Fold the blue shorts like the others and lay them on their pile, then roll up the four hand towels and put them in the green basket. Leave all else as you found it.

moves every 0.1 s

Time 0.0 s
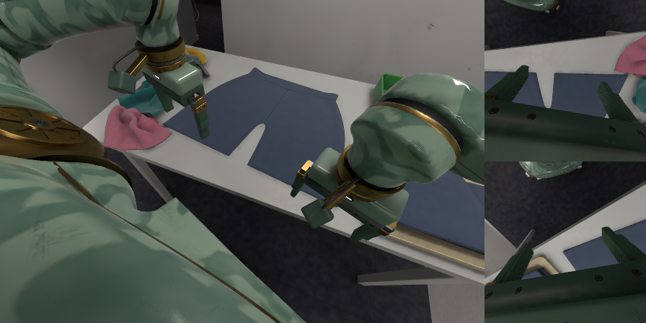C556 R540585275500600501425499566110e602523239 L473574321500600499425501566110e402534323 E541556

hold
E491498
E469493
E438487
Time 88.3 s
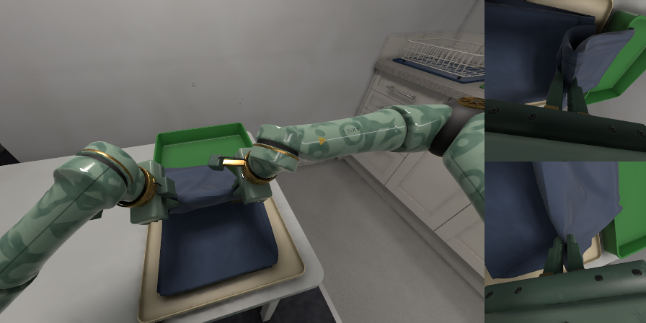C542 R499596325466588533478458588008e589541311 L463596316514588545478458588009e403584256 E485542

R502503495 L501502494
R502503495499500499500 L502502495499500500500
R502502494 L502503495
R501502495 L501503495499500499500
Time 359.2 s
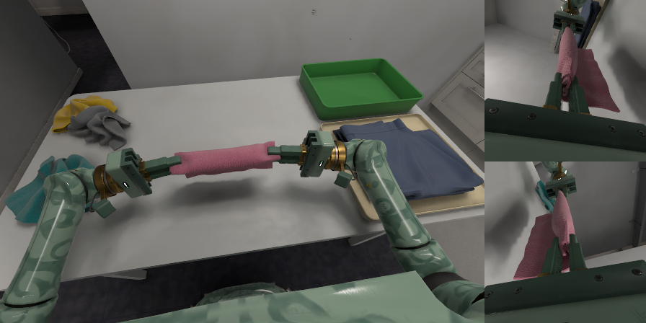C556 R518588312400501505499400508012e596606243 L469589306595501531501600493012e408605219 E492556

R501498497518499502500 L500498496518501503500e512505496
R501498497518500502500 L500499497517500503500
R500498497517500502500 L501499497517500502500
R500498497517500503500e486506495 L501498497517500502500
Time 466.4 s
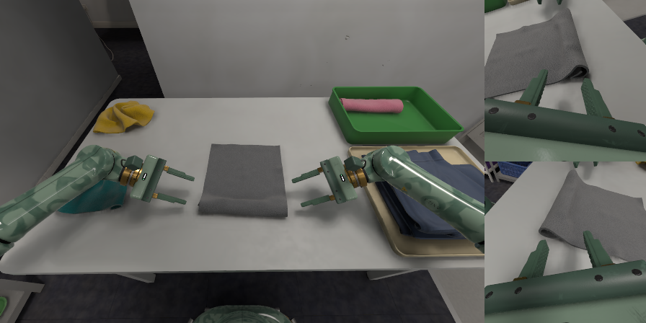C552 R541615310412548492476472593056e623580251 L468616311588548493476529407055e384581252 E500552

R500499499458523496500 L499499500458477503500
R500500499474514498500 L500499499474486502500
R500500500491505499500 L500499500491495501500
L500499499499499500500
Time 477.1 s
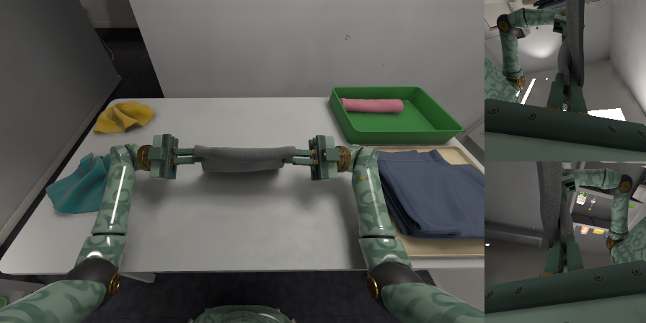C552 R529590322401484493499546411007e576608253 L480591322598484491501454589008e430608255 E500552

R500500499505500500500
hold
R500499500501500500500
hold
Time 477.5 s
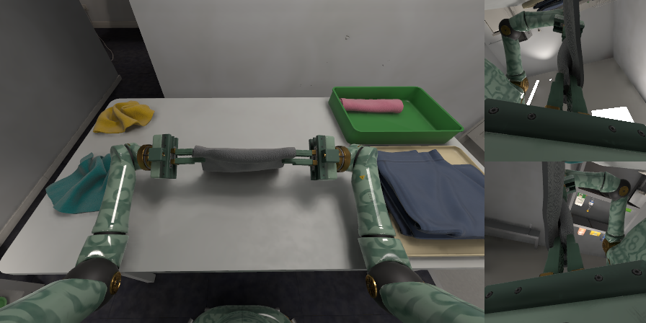C552 R529590322401485492499550413007e576608254 L480591322598484490501450587008e431608255 E500552

hold
R500500499
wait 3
L500499500501500500500
R500499499502500500500 L500500500502500500500
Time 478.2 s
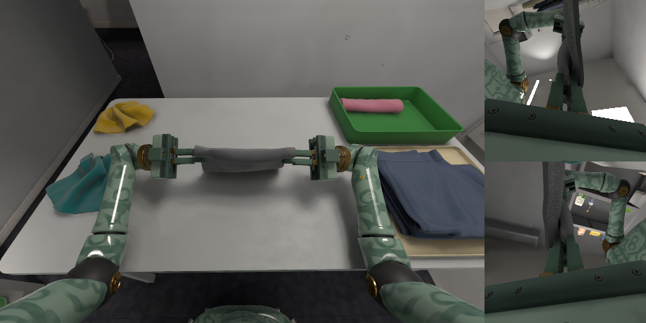C552 R529590322401485492499550414007e576608254 L480591322598484490501450587008e431608255 E500552

R500500499505500500500 L500500499505500500500
R500501499509500500500 L500501499509500501500
R500502499514500499500 L500502499514500501500
R500502499517499499500 L500503498517500501500
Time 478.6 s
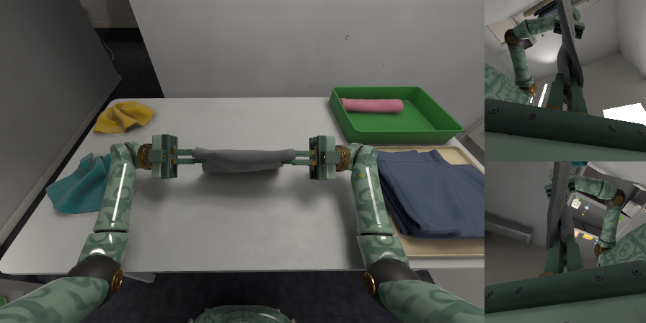C552 R529591321401487490500563422007e575608254 L480592322598487488501437578008e431607256 E500552

R501503498517499499500 L500503498518501501500e506499504
R501503498517500499500 L500504498517501501500
R500503498518500499500 L500504498517500501500
R500504498518499499500e493499503 L499504498518500501500
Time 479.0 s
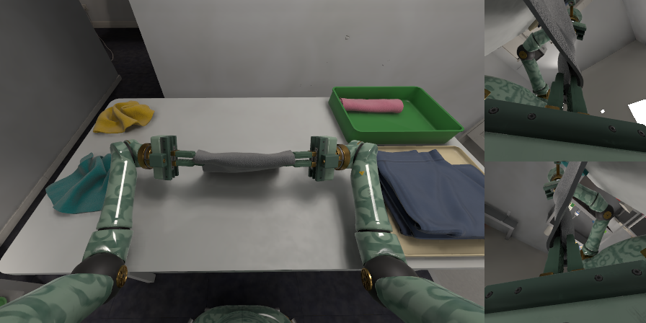C552 R529593321401492487501581441007e574607256 L480594321599492485502419559008e433607258 E500552

R500504497517499499500 L500504498518501501500
R500504498517500499500 L500505498517501501500
R500505498518500499500 L500505498517500501500
R500505497518499499500 L500505498518500502500
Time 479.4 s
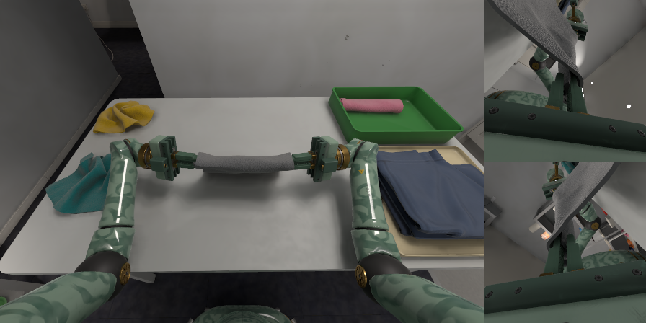C552 R529595320401497485503593464007e572607257 L480597321599497483504407537008e435607258 E500552

R500505496517499498500 L500505497517501502500
R500505496517499497500e504500499 L500505496517502502500e497500499
R500506495517498497500e506500499 L500506495517502502500e496501498
R500507495517498497500e506500498 L499507495517502503500e496501497
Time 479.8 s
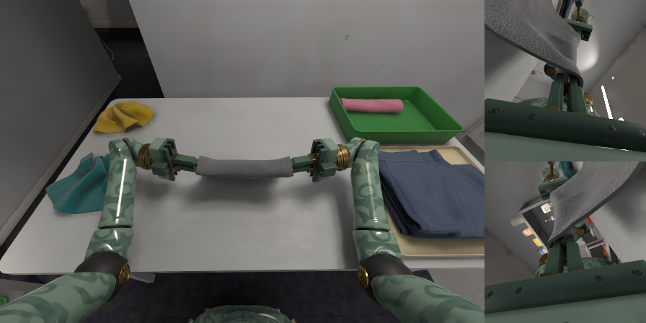C552 R529598318402505483507599488007e573607257 L480599319598505481507401512008e434607258 E500552

R500507495517498498500e505501496 L499507495517501503500e497502496
R501507494517498498500e506501495 L500507494518501503500e498502494
R501507493517499497500e504502493 L500508493518502502500e498502494
R500507493518499497500e501503493 L500507493517502502500e498502494
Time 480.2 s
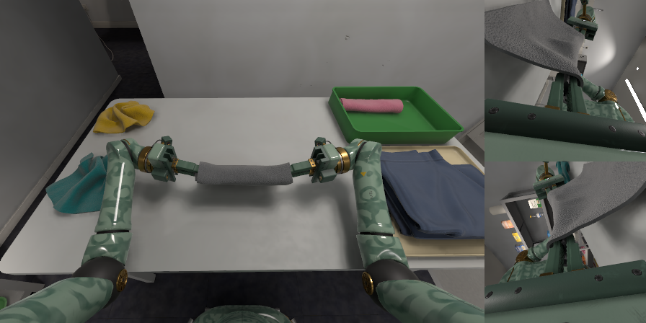C552 R529601316402513483511598513007e575608255 L480603317597513481510402486008e433608256 E500552

R500508493518498498500e501503493 L499508493517502503500e499503493
R500508494517498498500e501503493 L499508494517502503500e499503493
R500509494517498497500 L500508494517502503500e499503493
R500509493517497496500 L500508493517503503500
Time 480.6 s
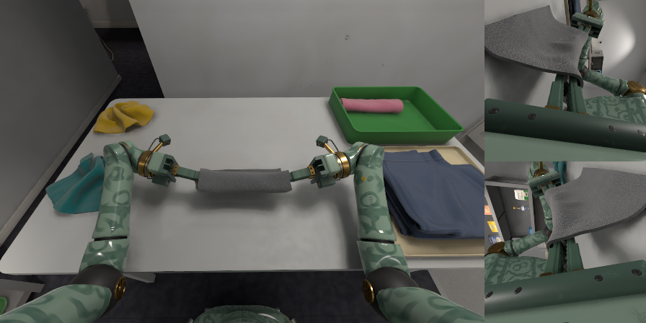C552 R529605314404521485514591538007e574609251 L480606314596522483514409462008e433609253 E500552

R500509492517496496500 L500509492517504504500
R500509492516496496500e500503492 L500510493517504504500
R501509493516497496500e501503491 L500510493516503504500
R501509493517497496500 L500510492516503503500
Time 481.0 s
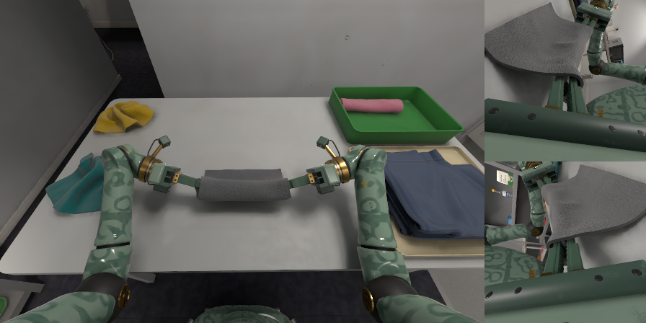C552 R529609311406531487517578560007e573611248 L480611311594531485516422440008e436611250 E500552

R500510492517496496500 L499510492517504504500
R500511492517496496500 L499510492517504504500
R500510492517496496500 L500510493516504504500
R500510492516495496500 L500510493516505504500
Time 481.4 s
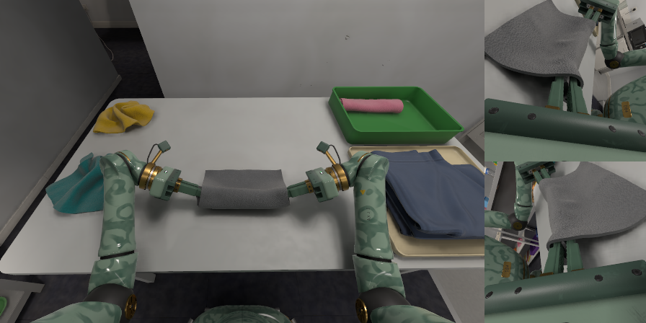C552 R529614307409539490517560578007e569612244 L480615308591539488516440422008e440612245 E500552

R501510493516495496500 L499510492517505504500
R501509493515495497500 L499510493515504504500
R500507494512496498500 L500507494511504503500e513501494
R500505496508498498500 L500504497507503502500e509500497
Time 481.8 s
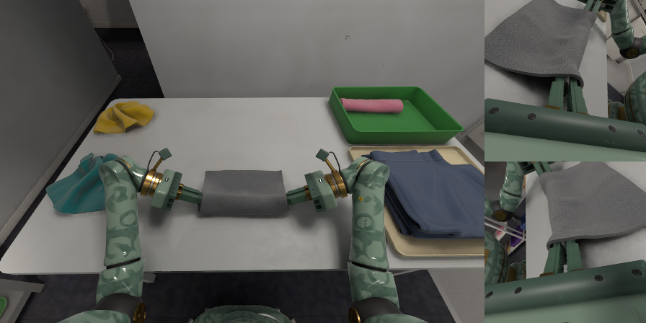C552 R529618305411544493514543589007e565614240 L480619305589545491513457411008e445613242 E500552

L499502499504501501500
hold
hold
R501502502500499500511 L500502501500500500511
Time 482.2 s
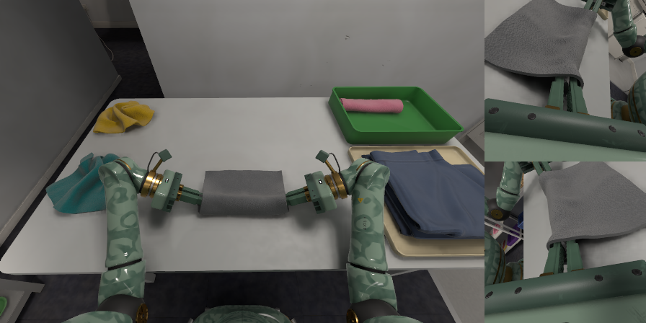C552 R529618305411545493514542590007e564614239 L480620305589545492513459410008e446613241 E500552

R502503503500499500520 L499504502499500500519
R507500503 L494501503
R512496503 L488496503
R516493502 L484492502
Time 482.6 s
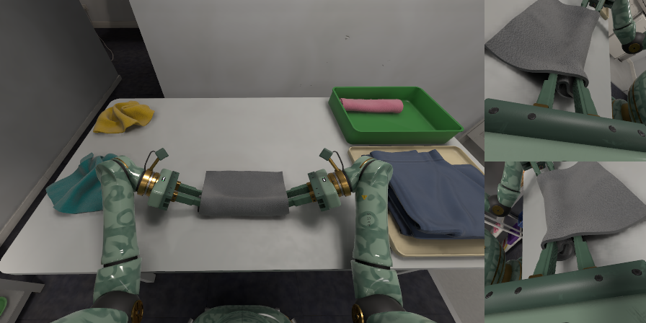C552 R532618306411545493514542590027e567613241 L476620307589545492513458410027e444613243 E500552

R519490501 L481489502
R519489501 L481488501
R518489501e518497504 L482489501
R514492501 L486492501
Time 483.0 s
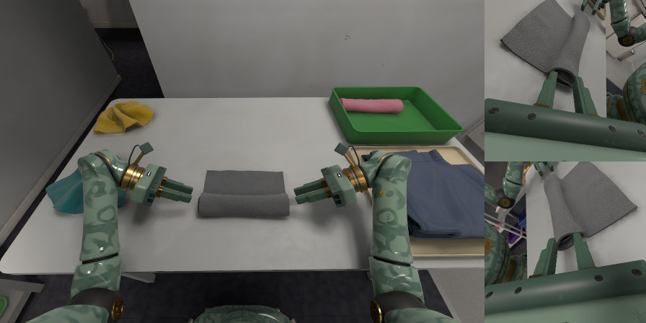C552 R540614307411545493514541590027e576612242 L468615307589545492513458410027e434612244 E500552

R509494501 L490494501
R505497500
hold
hold
hold
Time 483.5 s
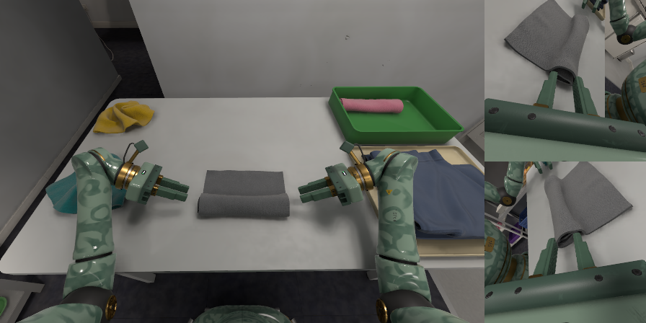C552 R542613307411545493514541590027e578611243 L467614308589545491513458410027e431612245 E500552

R500499500481510498512 L500499499481490502512
R500499500461520496524 L500499499462480504524e487498497
R500500499454523496500 L499500500455477504500
R500500499454524496512e518496497 L500500500454476504512
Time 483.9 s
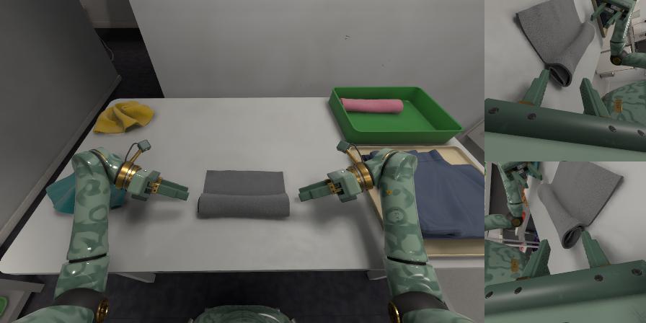C552 R542613307411545492533575558051e585610242 L467614308589545491532425442051e426611244 E500552

R500500500454524496500 L500500500454476504500
R500500500454524496512 L500499499454476504513e481495497
R501500500454523496500 L500499499455476504500
R501499499454523496500e520492499 L500499500455476504500
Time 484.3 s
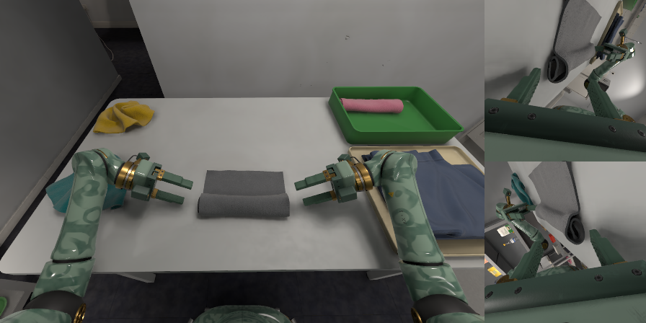C552 R542613307411545492546587484075e593607241 L467614307589545491546413516076e417609243 E500552

R500499499454524495500 L499499500454476504500
R500499500454524495500 L499499500454476504500e480492499
R500500500455524496500 L500499500455476504500
R501500500455524496500 L500499500455476504500
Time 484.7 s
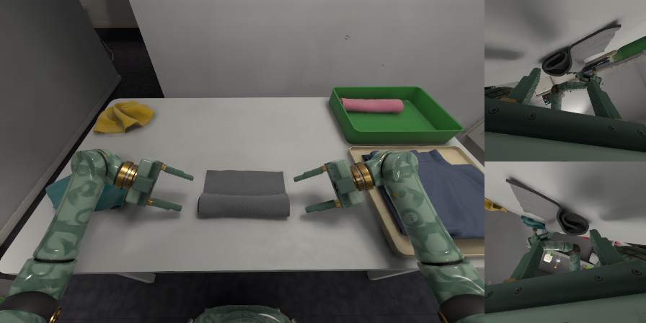C552 R542612307411545493532550419075e602603240 L467614308589545491533450580076e408605242 E500552

R501500499454523496500e517488501 L499500500454476504500e482489500
R500499499454523496500 L499500499454476503500
R500499500454524496500 L500499499454476504500
R501500500454524496500 L500499500454476504500
